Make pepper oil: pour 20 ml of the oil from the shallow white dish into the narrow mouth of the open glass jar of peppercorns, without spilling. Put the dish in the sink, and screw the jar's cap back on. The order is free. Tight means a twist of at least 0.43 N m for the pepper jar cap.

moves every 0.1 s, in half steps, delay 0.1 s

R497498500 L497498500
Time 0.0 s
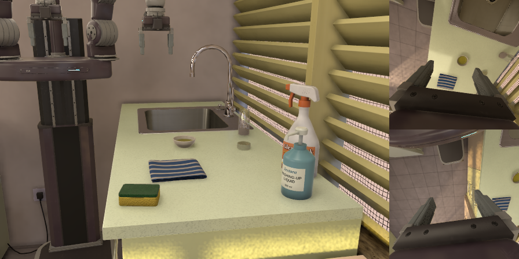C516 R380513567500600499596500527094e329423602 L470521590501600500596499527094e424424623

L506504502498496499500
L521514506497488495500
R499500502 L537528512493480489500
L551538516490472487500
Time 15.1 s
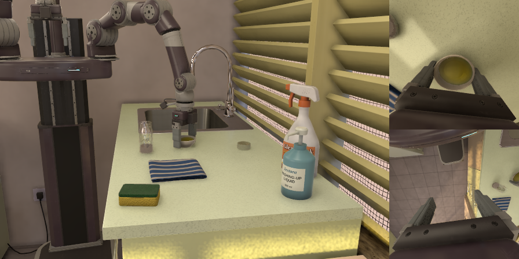C516 R380513567500600499596500527094e329423602 L496603573500600500558500582083e470484590

hold
hold
hold
hold
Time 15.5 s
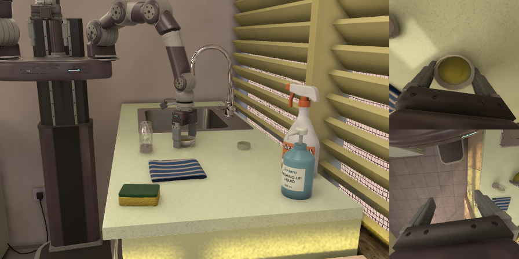C516 R380513567500600499596500527094e329423602 L496603573500600500558500582083e470484590

L497498503
hold
hold
hold
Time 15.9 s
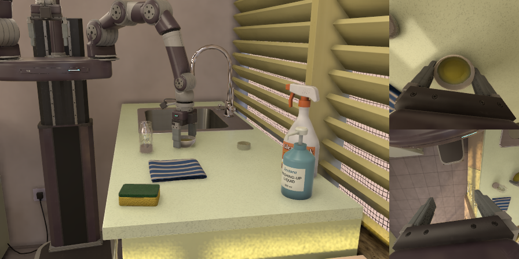C516 R380513567500600499596500527094e329423602 L496603573500600500558500582083e470484590

hold
hold
hold
hold
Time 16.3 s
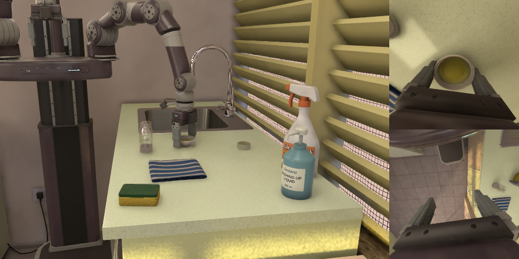C516 R380513567500600499596500527094e329423602 L496603573500600500558500582083e470484590

hold
L497488500
L497476500
L494458495
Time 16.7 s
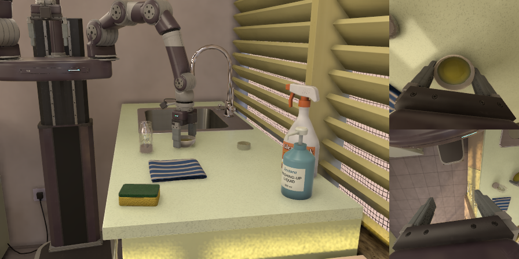C516 R380513567500600500596500527094e329423602 L496602573500600500557500582083e470482591

L487442487498504499500
L476424473500510500500
L464416458500516500500
L461416450500518500500
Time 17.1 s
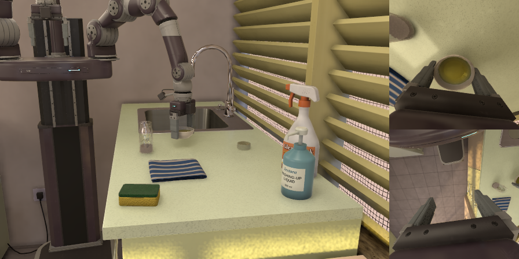C516 R380513567500600499596501527094e329423602 L493590569500600500561500579083e464470589

L459420446502518501500
L454432439502520501500
L449448436499520502500
L446468433499522502500
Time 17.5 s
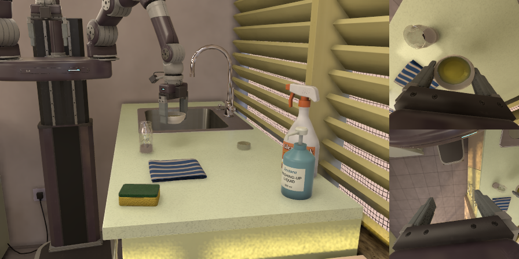C516 R380513567500600499596501527094e329423602 L485575557500600501572499570083e454461585

L445484435500522500500
L453494441500518500500
L461498453499514502500
L474500469499510502500
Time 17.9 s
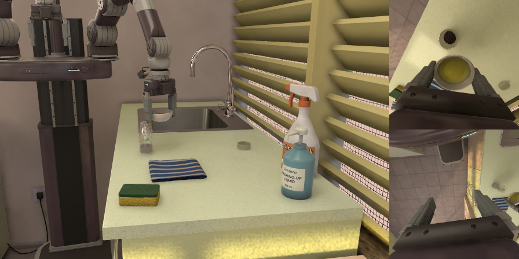C516 R380513567500600499596500527094e329423602 L475572543500600501580499559083e447462579

L484500482500506500500
L492498491498504499500
hold
hold
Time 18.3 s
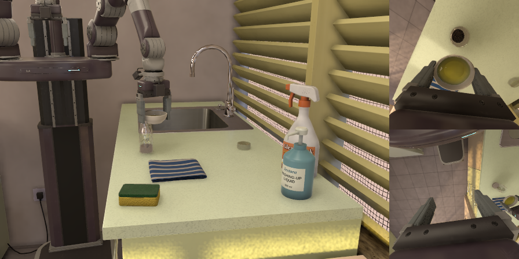C516 R380513567500600499596500527094e329423602 L472573540500600500583500556083e446463577

hold
hold
hold
hold
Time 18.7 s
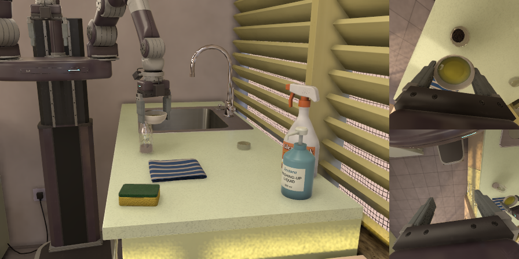C516 R380513567500600499596500527094e329423602 L472573540500600500583500556083e446463577

L491498511493500497500
L485498521485500490500
L484496526480498486500
L485496524482498488500
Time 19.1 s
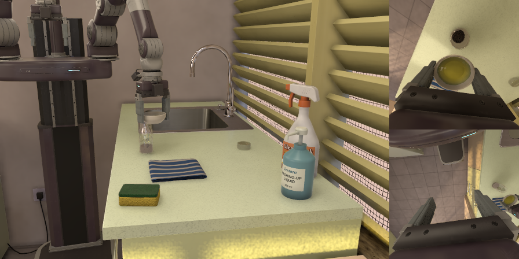C516 R380513567500600500596500527094e329423602 L471573542505600493583500556083e444459580

L488498518482500488500
L491498514483500489500
L494498508483500489500
Re501500498 L496496505485500490500e489498517
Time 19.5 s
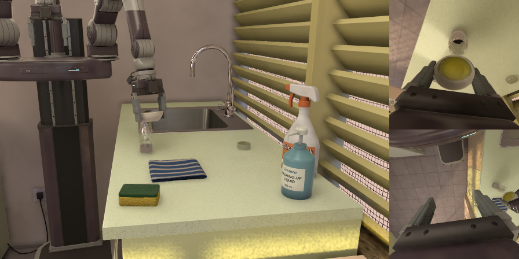C516 R380513567500600500596500527094e329423602 L469573545514597480583500556083e442456583

L496498505489500494500
Re501500498 L497496503495500496500e493506512
L497498503
hold
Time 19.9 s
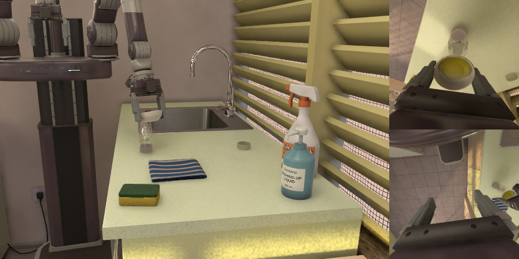C516 R380513567500600500596500527094e329423602 L469573546518595474583500556083e441456586

hold
hold
hold
hold
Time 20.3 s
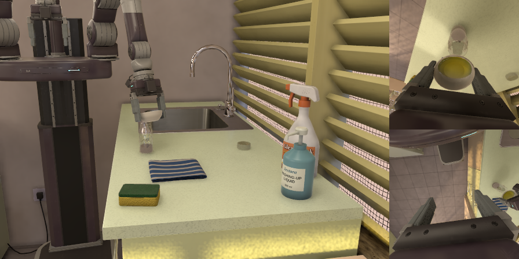C516 R380513567500600500596500527094e329423602 L469573545517595474583500556083e441456586

hold
Re501500498 L497496500497500497500e491506511
Re503500500 L497494497494500495500e483512525
Re501500498 L497494500494500495500e481514526
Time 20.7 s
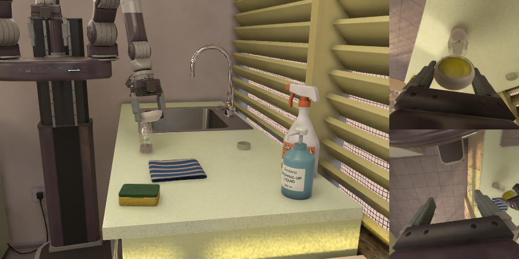C516 R380513567500600500596500527094e329423602 L469573545518594473583500556083e439457588

Re502500501 L496496502495500496500e486510520
L499498502497500497500e495506509
L498498499497500497500e500502503
L497496500496500499500e499500502
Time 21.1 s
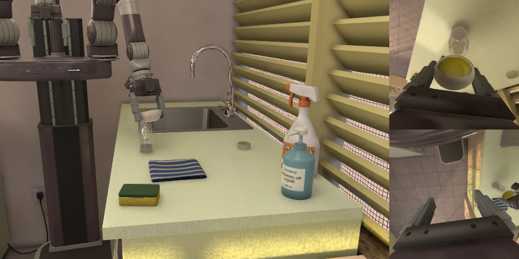C516 R380513567500600499596500527094e329423602 L469573545520593470583500556083e437459591

L497496500496500499500e497500503
Re500500500 L499496502497500497500e493508512
Re501500498 L497498503497500497500e488512518
L497496503497500497500
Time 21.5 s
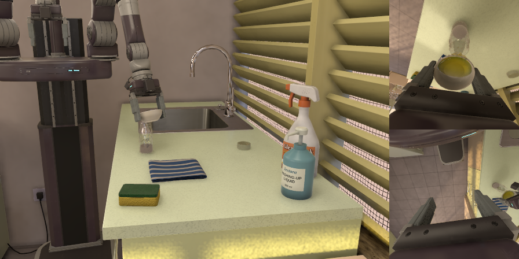C516 R380513567500600500596500527094e329423602 L469573545522592467583500556083e436460593

L497496500497500497500e497502503
L498496499497500497500e500500500
L498498499497500497500e500500500
L500498500495500496500e499500502
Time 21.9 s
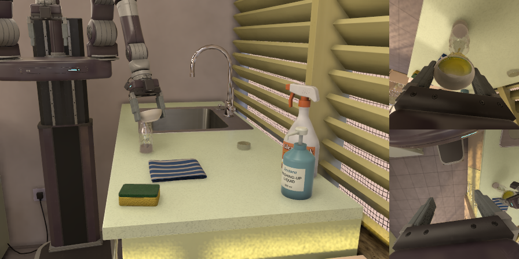C516 R380513567500600500596500527094e329423602 L469573545523591465583500556083e436461593

L499496502495500496500e499500502
Le497498500
L496496502497500497500
L497496500495500496500
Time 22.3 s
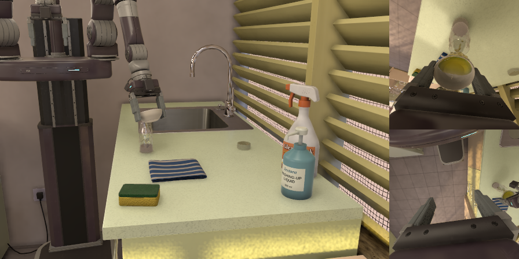C516 R380513567500600499596500527094e329423602 L469572544524590463583500556083e435460594

L499496502495500496500
L499496502495500496500
L499498502495500496500
L497498500495500496500
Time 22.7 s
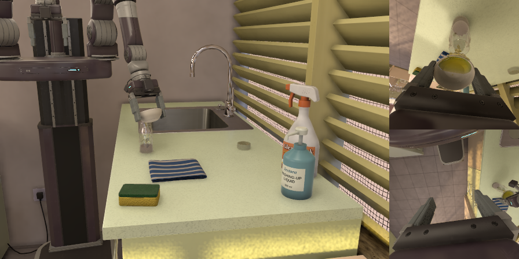C516 R380513567500600500596500527094e329423602 L469572544527588460583500556083e435461594

L497496500495500496500
L499496502494500498500
L499496502494500498500
L499496502495500496500
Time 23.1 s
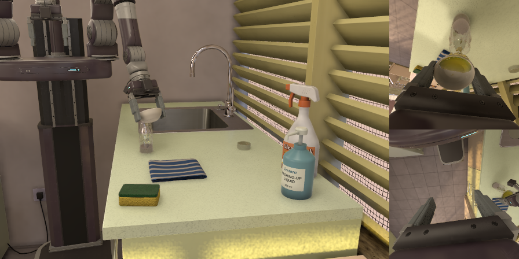C516 R380513567500600500596500527094e329423602 L469572544529586457583500556083e435461595

L497496503495500496500
L497496503495500496500
hold
hold
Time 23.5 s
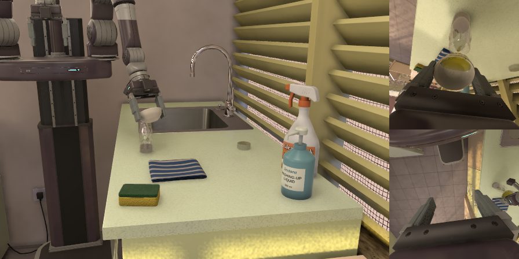C516 R380513567500600500596500527094e329423602 L469572544531584455583500556083e434461595

hold
hold
hold
hold
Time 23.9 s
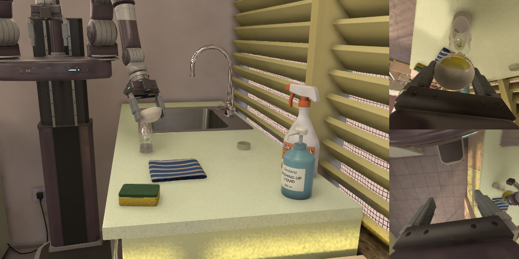C516 R380513567500600500596500527094e329423602 L469572544531584454583500556083e434461595

hold
hold
hold
L497498500505500504500
